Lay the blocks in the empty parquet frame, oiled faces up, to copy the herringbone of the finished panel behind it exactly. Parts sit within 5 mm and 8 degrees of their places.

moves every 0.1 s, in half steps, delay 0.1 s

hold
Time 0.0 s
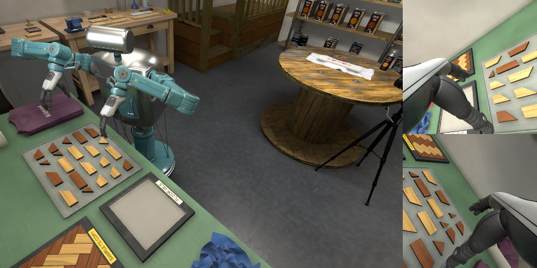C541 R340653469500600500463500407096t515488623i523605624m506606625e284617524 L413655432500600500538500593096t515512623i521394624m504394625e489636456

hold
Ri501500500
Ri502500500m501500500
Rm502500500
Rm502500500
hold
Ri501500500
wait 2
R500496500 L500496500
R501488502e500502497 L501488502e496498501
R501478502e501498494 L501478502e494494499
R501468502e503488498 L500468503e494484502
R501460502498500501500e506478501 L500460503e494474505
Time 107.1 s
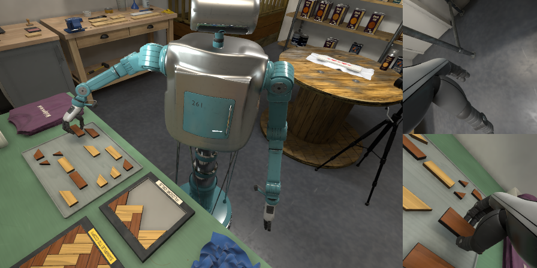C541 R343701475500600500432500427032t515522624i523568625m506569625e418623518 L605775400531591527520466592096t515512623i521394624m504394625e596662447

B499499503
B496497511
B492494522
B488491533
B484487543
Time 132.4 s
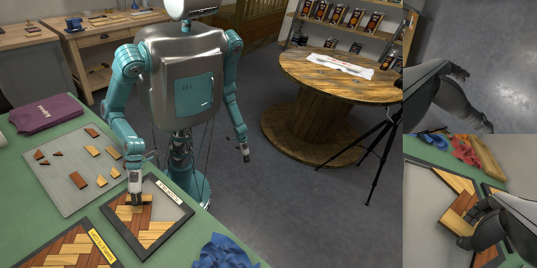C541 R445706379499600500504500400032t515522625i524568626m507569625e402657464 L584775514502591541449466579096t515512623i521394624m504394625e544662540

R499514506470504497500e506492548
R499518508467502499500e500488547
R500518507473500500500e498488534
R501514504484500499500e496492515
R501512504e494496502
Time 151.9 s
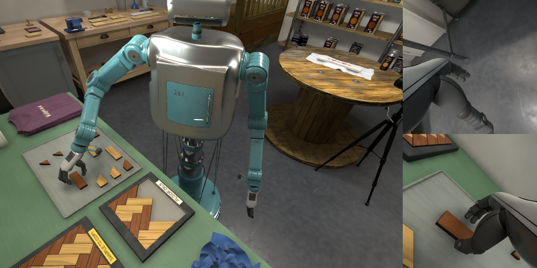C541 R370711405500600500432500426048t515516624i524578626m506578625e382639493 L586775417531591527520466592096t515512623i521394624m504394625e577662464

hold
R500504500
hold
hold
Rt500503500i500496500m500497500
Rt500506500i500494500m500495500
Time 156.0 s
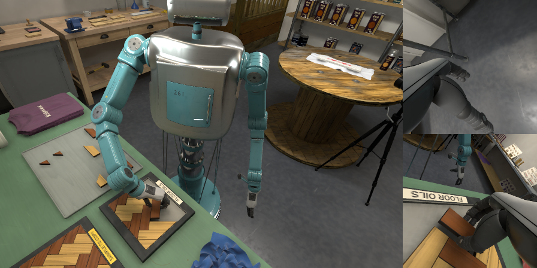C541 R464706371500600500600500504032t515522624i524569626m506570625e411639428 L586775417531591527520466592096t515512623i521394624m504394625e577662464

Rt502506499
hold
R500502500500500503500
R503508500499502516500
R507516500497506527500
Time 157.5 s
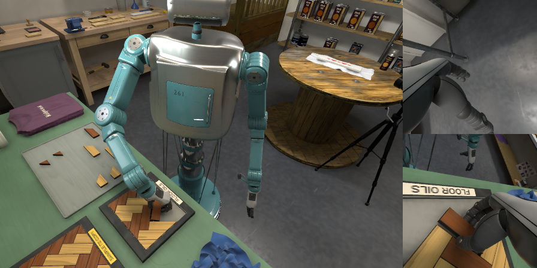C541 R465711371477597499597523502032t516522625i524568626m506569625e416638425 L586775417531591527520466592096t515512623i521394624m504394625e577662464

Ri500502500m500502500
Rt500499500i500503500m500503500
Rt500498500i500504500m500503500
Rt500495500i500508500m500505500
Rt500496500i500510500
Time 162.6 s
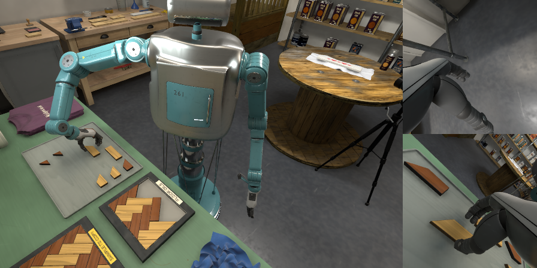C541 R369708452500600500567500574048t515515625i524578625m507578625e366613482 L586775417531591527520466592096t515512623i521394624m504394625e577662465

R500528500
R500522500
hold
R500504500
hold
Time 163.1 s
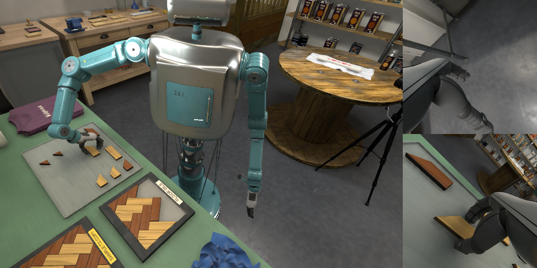C541 R369714452500600500567500574048t515515625i524578625m507578625e367617480 L586775417531591527520466592096t515512623i521394624m504394625e577662465

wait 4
R498498501
hold
R500500500
hold
hold
Rt500506500i500496501m500495500
hold
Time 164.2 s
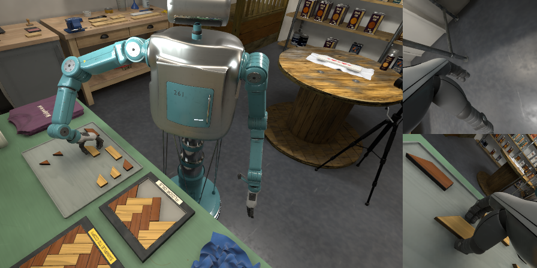C541 R369713452500600500567500574048t515516625i524578625m507578625e367617480 L586775417531591527520466592096t515512623i521394624m504394625e577662465

Ri500495500m500495500
Rt500505500i500494500m500495500
Ri500494500m500495500
Rt499504500i500495500m500495500
Rt500501500i500499500m500499500
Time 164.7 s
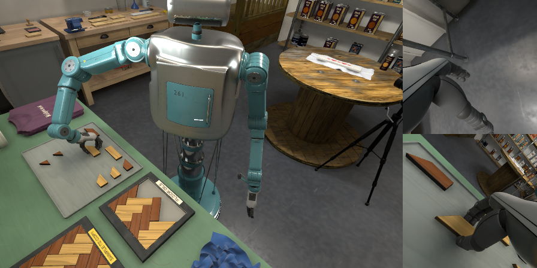C541 R369713452500600500567500574033t515522625i524570626m507570626e367617480 L586775417531591527520466592096t515512623i521394624m504394625e577662465

Rt500506499i500498499m500499499
R500492500
R500476500t500507498i500496499m500497499
R507462492500506500500
R521454482500514500500
R542458466500526500500t501506499
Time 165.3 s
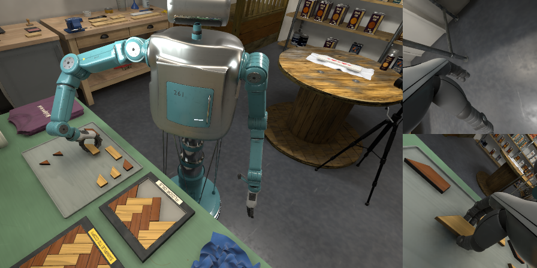C541 R370709452500600500569500573032t515523624i524570625m507570625e366614481 L586775417531591527520466592096t515512623i521394624m504394625e577662465

R565466447502540499500
R584478431502550499500
R594490421499558498500
R597498419499562498500e506518481
R600500419499562498500
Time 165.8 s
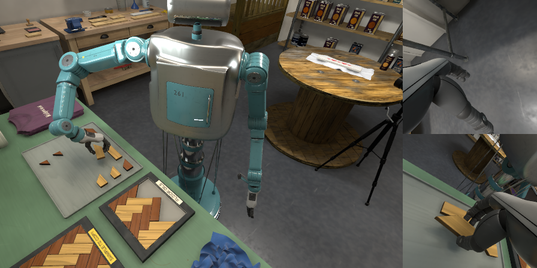C541 R387701437499600500591500542032t515523624i524570625m507570625e366614480 L586775417531591527520466592096t515512623i521394624m504394625e577662465

R600500419500562500500
R601500418500562500500
R600500417497562500500
R601500418497562500500
R601502418499562498500
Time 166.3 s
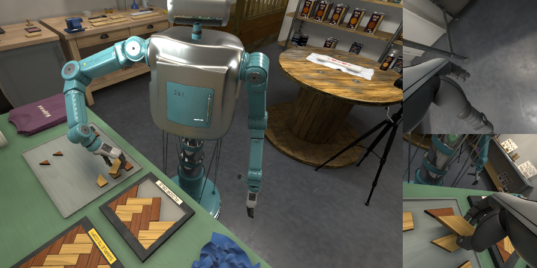C541 R411701417499600501600501493032t515523624i524570625m507570625e369621474 L586775417531591527520466592096t515512623i521394624m504394625e577662465

R601500418499562498500
R600500417497562500500
R601500418497562500500
R601500418498562501500
R600500417498562501500
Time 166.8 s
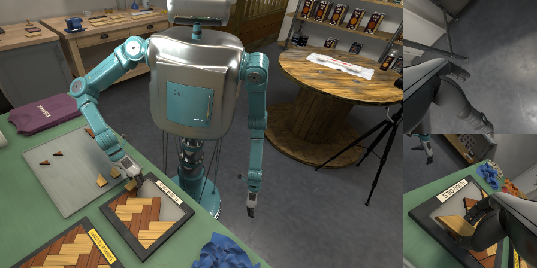C541 R440701394500600501577500436032t515523624i524570625m507570625e379635463 L586775417531591527520466592096t515512623i521394624m504394625e577662465

R599500415497562502500
R600500417497562502500
R598504421498560501500
R592512425498558501500
R574518438498548501500
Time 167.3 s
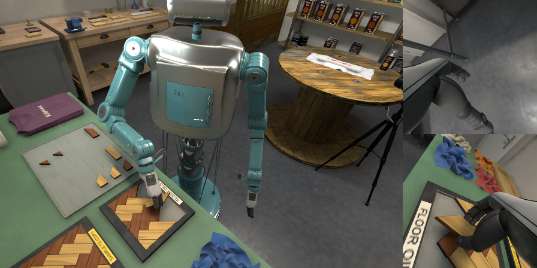C541 R467701372501600501531501405032t516523624i524570625m507570625e410654449 L586775417531591527520466592096t515512623i521394624m504394625e577662465

R554524455498534504500
R531520475498520504500
R513512491
R500504497498502501500
R500502500
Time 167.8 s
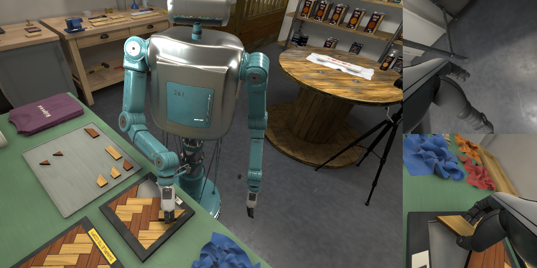C541 R479706362500600500504500400032t516523624i524570625m507570625e431656442 L586775417531591527520466592096t515512623i521394624m504394625e577662465

hold
R500504503490500500500t502506499m499496499
R497512510476500501500
R498518514467502499500
R499520513467502499500
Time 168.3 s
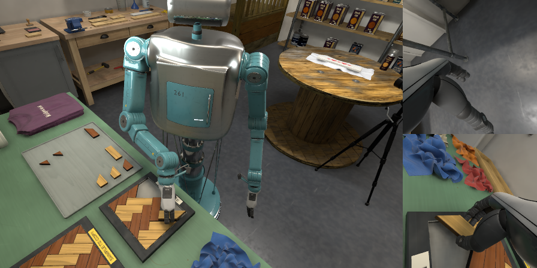C541 R479707362500600492504492400032t517523624i524570625m506569625e430658446 L586775417531591527520466592096t515512623i521394624m504394625e577662465

R502518509477500499500
R501514504
R500508500
hold
Rt499507499m500498499
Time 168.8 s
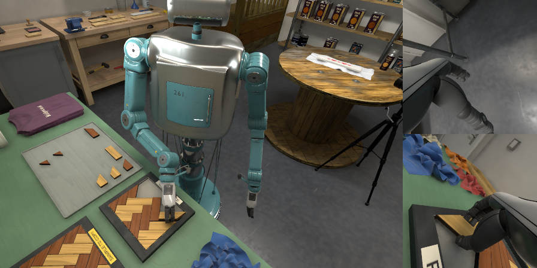C541 R479711363501597476503476403032t517523624i524569625m506569625e429661453 L586775417531591527520466592096t515512623i521394624m504394625e577662465

hold
hold
R499500498t500503500i500498500m500499500
R499498498t501500500i500499500m500499500e494496495
R499498498t500499500i500501500m500501500
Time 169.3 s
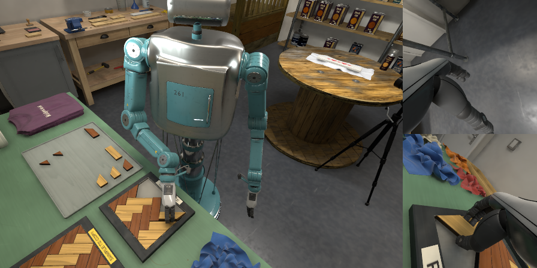C541 R479710363501597476503476403032t517523624i524570625m506570625e429661453 L586775417531591527520466592096t515512623i521394624m504394625e577662465

R497498500t500498500i500502500m500502500
R500496500t500498500i500503500m500503500
Rt500497500i500503500m500503500
R502498493t499497500i500505500m500505500
R502500486
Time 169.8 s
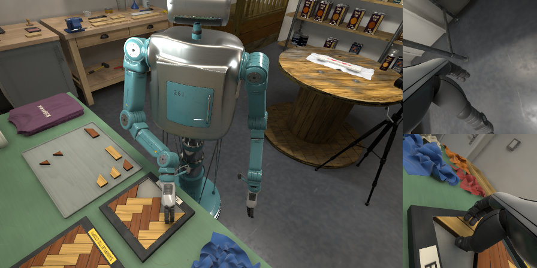C541 R479710363500597476503476403038t517519625i524573626m506573625e428660452 L586775417531591527520466592096t515512623i521394624m504394625e577662464

R499500486
R497500490t499499500
R496500495
hold
R500500503
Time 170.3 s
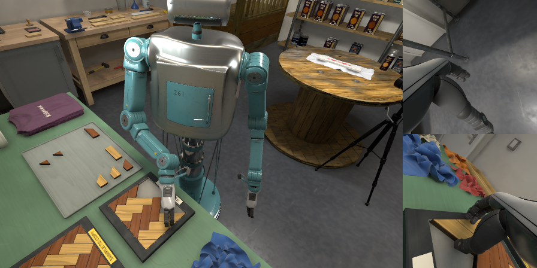C541 R479710361501597476503476403046t516515625i524577626m506577625e429660450 L586775417531591527520466592096t515512623i521394624m504394625e577662464

R500498507504500499500t499503499
R500486503527502500500
R501474494546500501500t499501500
R505476494537498500500t500499500
hold
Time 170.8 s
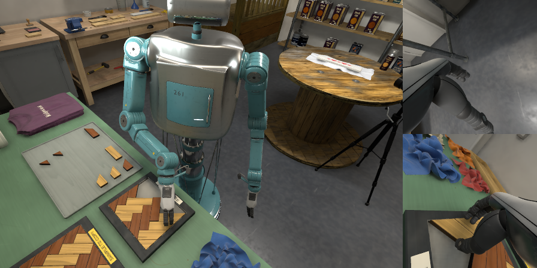C541 R479708362500599488502488401044t515518624i524577626m506577625e430657445 L586775417531591527520466592096t515512623i521394624m504394625e577662464

R500498503
hold
R497498502501498502500t500499500i499502500m500502500
R487490512501490502500
R471480529500478500500i500501500
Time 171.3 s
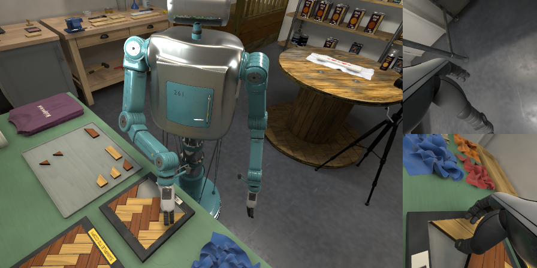C541 R479706362500600500503500400045t515517624i524577626m506577625e430656442 L586775417531591527520466592096t515512623i521394624m504394625e577662464

R447478553500458500500
R428482575500442500500e369480544
R417492590500432500500e352458552
R411498598502426499500
R407500600502422499500
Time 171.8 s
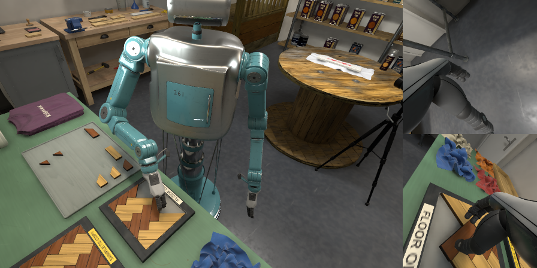C541 R464701377499600499543500410047t515516624i524578626m506579625e404652452 L586775417531591527520466592096t515512623i521394624m504394625e577662464

R406500599502422499500
R406500599503422500500
R405500600503424500500
R406500599502424499500
R406500599503424498500
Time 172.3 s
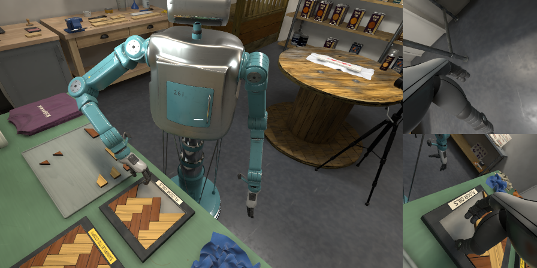C541 R440701404499600499591501459047t515516624i524578626m506579625e375630464 L586775417531591527520466592096t515512623i521394624m504394625e577662464

R406500599503422498500
R405500597503422500500
R406500599501422502500
R406502599503424500500
R413510594503428500500
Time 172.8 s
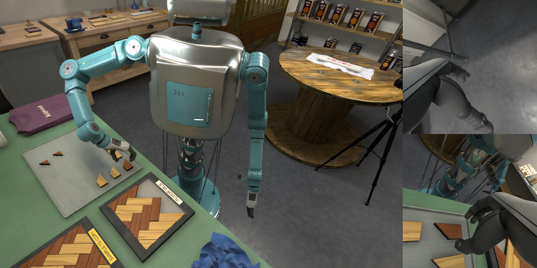C541 R418701427500600499598501521047t515516624i524578626m506579625e367617475 L586775417531591527520466592096t515512623i521394624m504394625e577662464

R420520584503434500500
R439530565501448502500
R456534545501464502500
R478522521501482502500
R493508508
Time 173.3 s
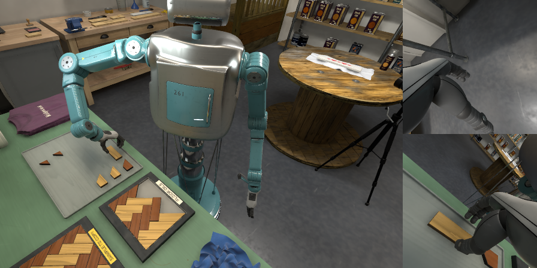C541 R397706449500600499569500572047t515516624i524578626m506579625e366613480 L586775417531591527520466592096t515512623i521394624m504394625e577662464

hold
hold
R498518501
R498532501
R501532502
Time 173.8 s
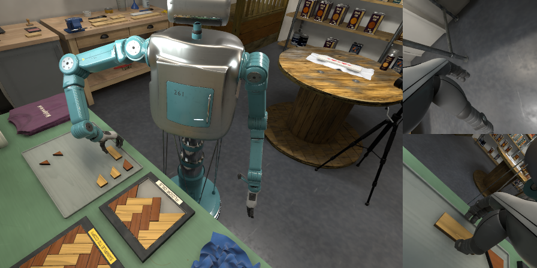C541 R396708450500600500568500574047t515516624i524578626m506579625e366615479 L586775417531591527520466592096t515512623i521394624m504394625e577662464

R502522499500500500500
R500512500
hold
hold
hold
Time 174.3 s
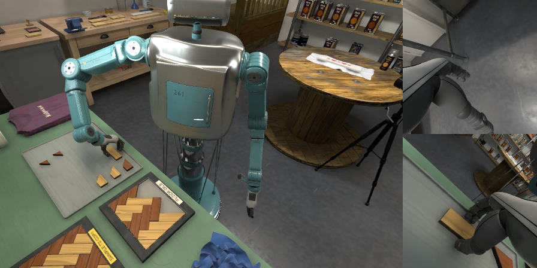C541 R397714450500600500568500574047t515516624i524578626m506579625e368618478 L586775417531591527520466592096t515512623i521394624m504394625e577662464

Rt500505500i500495500m500495500
hold
Ri500495500m500495500
Rt500504500i500494500m500495500
Ri500494500m500495500
Rt500503500i500494500m500495500
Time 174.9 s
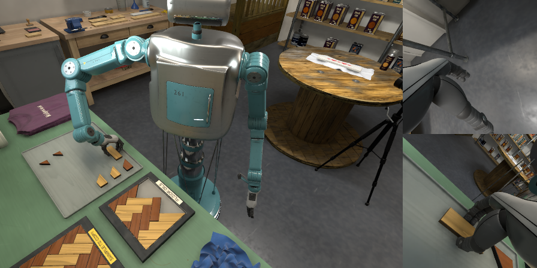C541 R397714450500600500568500574034t515521624i524571626m506571625e367618478 L586775417531591527520466592096t515512623i521394624m504394625e577662464

Rt500499500i500499500m500495500
Rt500503500i499498500m500499500
Rt501506499i499497499m500499499
Rt501507499m500500499
R500490500t501507499i500496499m500498499
R500476500
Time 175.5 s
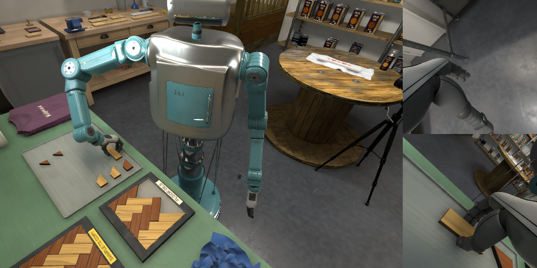C541 R396713450500600500568500574032t515522624i524569626m506569625e367618478 L586775417531591527520466592096t515512623i521394624m504394625e577662464

R507462492500498500500
R517454480500494500500t500506499
R536456461500486500500
R553466441502478499500
R569478425502472499500
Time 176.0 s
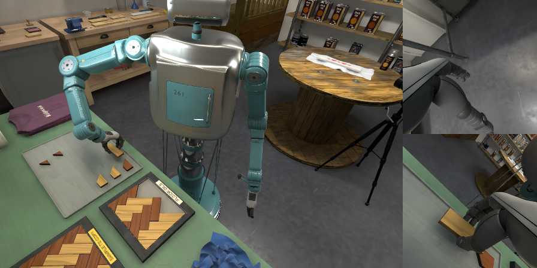C541 R402703444500600500562500578032t515522624i524568626m506569625e367615477 L586775417531591527520466592096t515512623i521394624m504394625e577662464

R579490415500468500500
R584498411500466500500e551554398
R584500411500466500500e562544392
R583500410500468500500
R584500411498468501500
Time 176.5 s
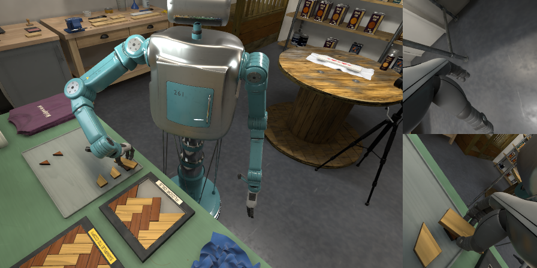C541 R423701422500600501536499593032t515522624i524568626m506569625e378629453 L586775417531591527520466592096t515512623i521394624m504394625e577662464

R584500411498466501500
R584500411498466501500
R581504414499468498500
R577510419499470498500
R563516434498476501500
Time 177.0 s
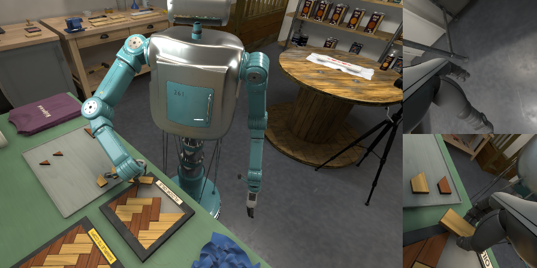C541 R445702398500600501507499600032t515522624i524568626m506569625e404634428 L586775417531591527520466592096t515512623i521394624m504394625e577662464

R546520451498482501500
R526520471497490500500
R512510489497496500500
R502502499
hold
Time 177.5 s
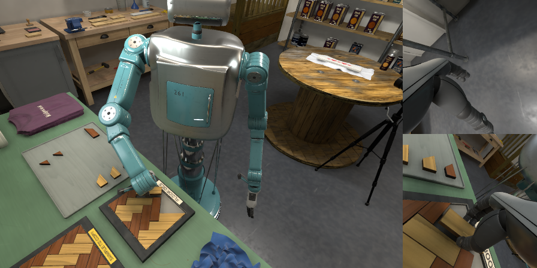C541 R453706389500600500496500600032t515522624i524568626m506569625e423633418 L586775417531591527520466592096t515512623i521394624m504394625e577662464

hold
R498510504484502502500
R496520508470502502500
R495522511470502500500
R499518508476502498500
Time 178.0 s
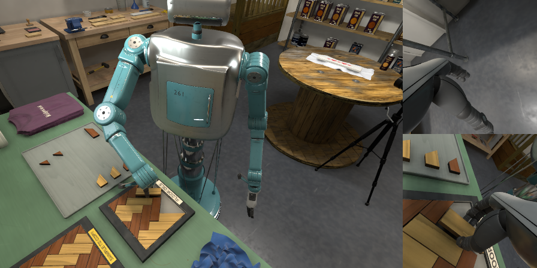C541 R453708390499599486496514599032t515522624i524568626m506569625e417634421 L586775417531591527520466592096t515512623i521394624m504394625e577662464

R501514504486500498500t502506499
R501510502
hold
R500502500
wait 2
Rt500503500i500498500m500499500
Rt500501500i500500501m500499500
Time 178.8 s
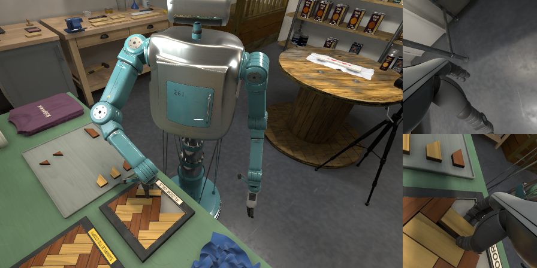C541 R453711390500597478497522597032t516522624i524568626m506569625e412636425 L586775417531591527520466592096t515512623i521394624m504394625e577662464

Rt500499500i500501500m500501500
Rt500499500i500502500m500502500
Rt500498500i500504500m500503500
R500502500t500498500i500505500m500504500
Rt500495500i500510500m500506500
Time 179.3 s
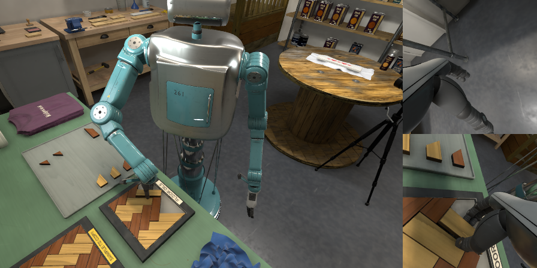C541 R453711390500598478497522597036t515519625i524569626m506571625e413636425 L586775417531591527520466592096t515512623i521394624m504394625e577662464

Rt500497500i500511500
Rt500499500i500511500m500505501
Rt500501500i500510500
R500502497i500509500
R500498490m500503500
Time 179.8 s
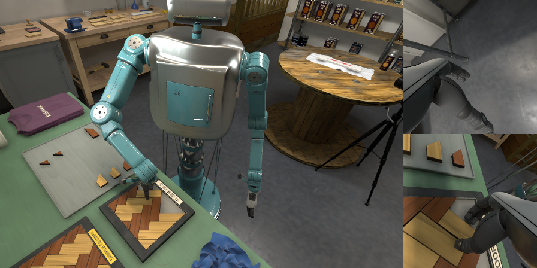C541 R453711390500597478497522597044t515516625i523576625m506576625e413636424 L586775417531591527520466592096t515512623i521394624m504394625e577662464

R498496484i501506500m500503500
R497498485m500501500
R497500490i501498501m500499500
Ri500495501m500498500
R500500500i500494500
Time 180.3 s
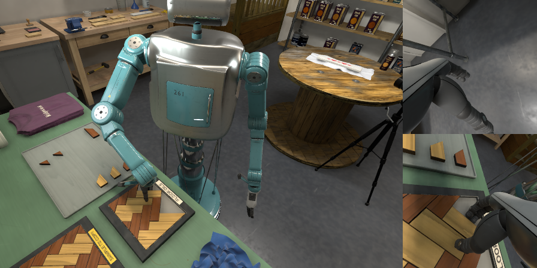C541 R452710387500598478497522598049t515517625i524583625m506579625e414635423 L586775417531591527520466592096t515512623i521394624m504394625e577662464

R502500506i499495500m500498500
R502492506513500501500i500498500
R499476498537500500500
R501472494542500499500
R503484498524500499500
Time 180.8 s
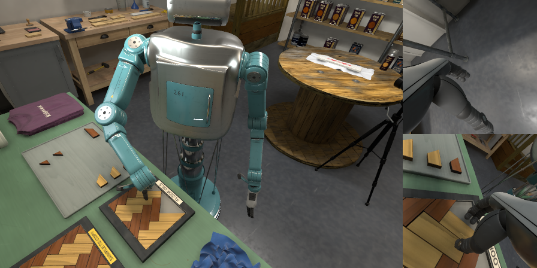C541 R452707388500600494497506600045t515517625i524577626m506576625e419634421 L586775417531591527520466592096t515512623i521394624m504394625e577662464

hold
hold
hold
R490490510498506501500t500499500i500502500m500502500
R477480527498516501500e436500517
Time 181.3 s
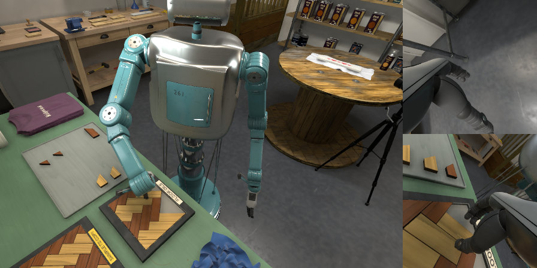C541 R452706388500600500497500600045t515517625i524577626m506576625e424632418 L586775417531591527520466592096t515512623i521394624m504394625e577662464

R459478550500526500500i500501500
R445482567500536500500
R436490579500542500500
R431496585502546499500
R429500586502548499500
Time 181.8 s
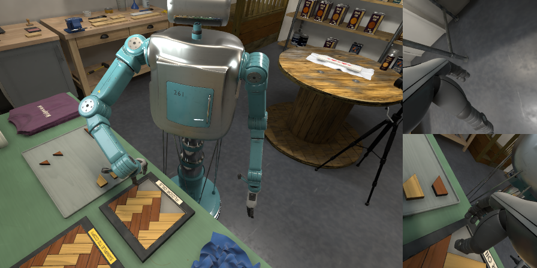C541 R440701404499600499526501596047t515516625i524578626m506578625e400634430 L586775417531591527520466592096t515512623i521394624m504394625e577662464

R429502586502548499500
R433510581502544499500
R440518574502540499500
R454528556500530500500
R470532537500520500500
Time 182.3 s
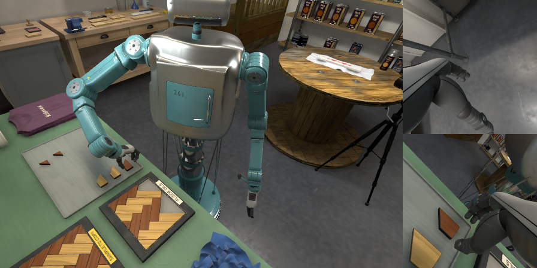C541 R422704425499600500562501578047t515516625i524578626m506578625e378631457 L586775417531591527520466592096t515512623i521394624m504394625e577662464

R486522518500510500500
hold
R500500500
hold
R500502500
R501516502500500497500
R503528500e507508492
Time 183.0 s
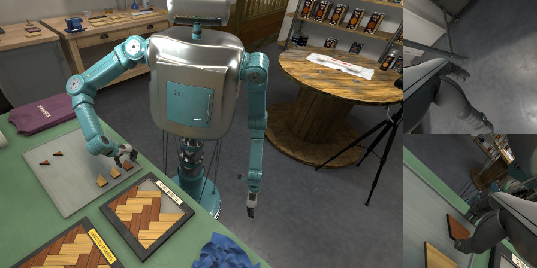C541 R420708429499600500567501574047t515516625i524578626m506578625e375630463 L586775417531591527520466592096t515512623i521394624m504394625e577662464

R503528500
R500520500
R498512501
R500504500
hold
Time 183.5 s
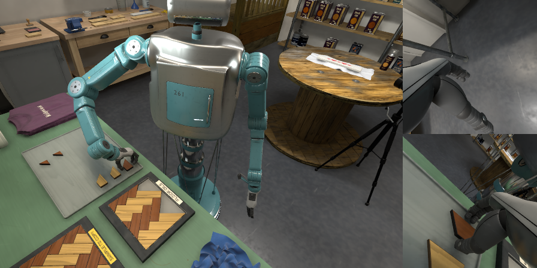C541 R420714429500600500567500574047t515516625i524578626m506578625e377632462 L586775417531591527520466592096t515512623i521394624m504394625e577662464

hold
Rt500503500i500497500m500497500
Rt500505500i500495500m500495500
Rt500505500i500495500m500495500
Rt500505500i500494500m500495500
Rt500505500i500494500m500495500
